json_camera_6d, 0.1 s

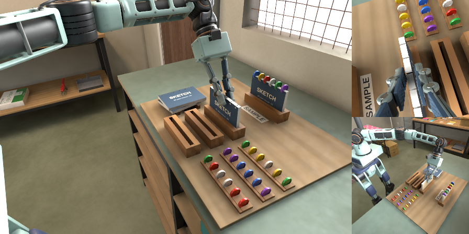R 147 -58 675, 28 96 5, -91 29 -30, 17. Base. Camera 457, -7 -82 -56
{"arm": {"position": [0.147, -0.058, 0.675], "rotation": [0.300, -0.039, -0.953, -0.911, 0.286, -0.298], "gripper": 0.017}, "base": [0.000, 0.000, 0.000]}

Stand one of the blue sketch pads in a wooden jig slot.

{"arm": {"position": [0.147, -0.058, 0.675], "rotation": [0.300, -0.039, -0.953, -0.911, 0.286, -0.298], "gripper": 0.030}, "base": [0.000, 0.000, 0.000]}
